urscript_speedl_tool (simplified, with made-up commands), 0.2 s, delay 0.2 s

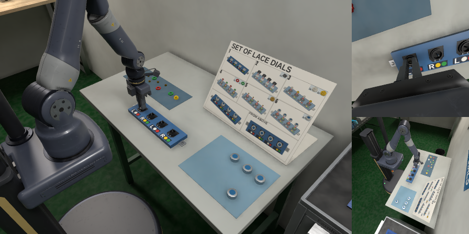R -190 674 868, 0 100 1, 65 0 -76, 12. Base. Camera 710, -4 65 76, 100 6 0

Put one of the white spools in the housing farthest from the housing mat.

speedl(in_tool([0.002, -0.003, 0.000, 0.00, 0.00, 0.00]), a=5)
rq_move(198)
set_base([0.000, 0.000, 0.00])
